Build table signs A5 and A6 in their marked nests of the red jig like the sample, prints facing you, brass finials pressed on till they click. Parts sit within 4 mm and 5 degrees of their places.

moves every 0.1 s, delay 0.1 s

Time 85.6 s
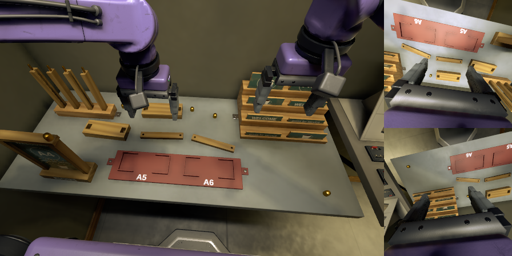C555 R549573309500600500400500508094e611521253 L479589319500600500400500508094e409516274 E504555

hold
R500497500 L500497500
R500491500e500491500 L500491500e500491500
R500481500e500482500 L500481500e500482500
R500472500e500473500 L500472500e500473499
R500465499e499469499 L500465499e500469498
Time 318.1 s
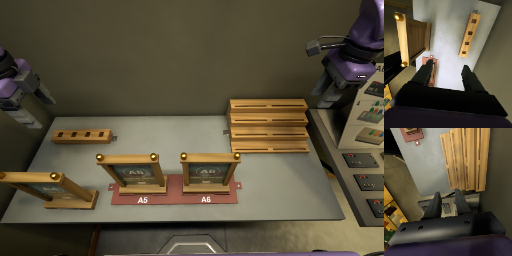C554 R587589333500600500499500600034e623537257 L404591324501600499499501600070e371555249 E499554

L473496516
hold
L494499504501500501500
hold
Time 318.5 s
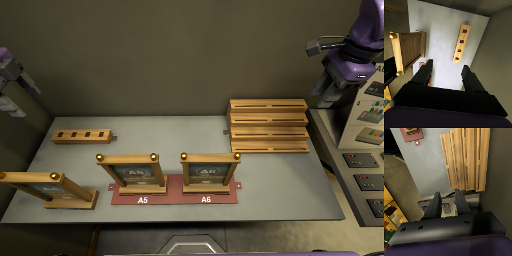C554 R587589333500600500499500600034e623537257 L393589331501600499499501600070e372553252 E499554

hold
hold
hold
hold
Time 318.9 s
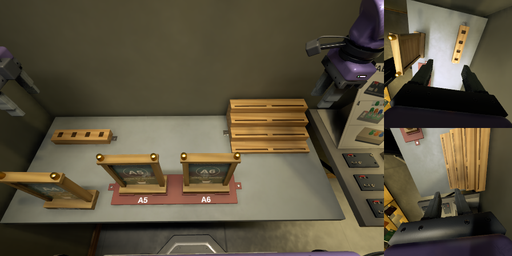C554 R587589333500600500499500600034e623537257 L393589331500600500499500600070e372553252 E499554

hold
hold
hold
hold
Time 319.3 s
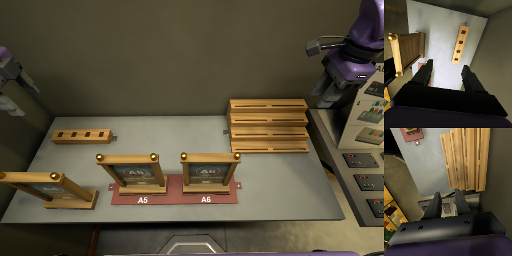C554 R587589333500600500499500600034e623537257 L393589331500600500499500600070e372553252 E499554

hold
hold
hold
hold
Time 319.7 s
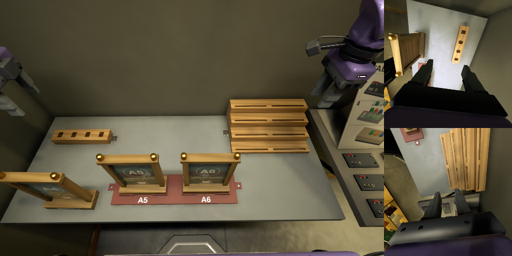C554 R587589333500600500499500600034e623537257 L393589331500600500499500600070e372553252 E499554

done
